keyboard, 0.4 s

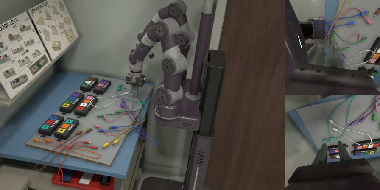R -7 867 1805, -24 97 7, -27 0 -96, 36. L 8 879 1484, 1 100 0, -96 1 28, 3. Base. Camera 1074, 3 51 86, 100 -6 0

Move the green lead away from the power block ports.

L> d28 f69 s7 k3 l10
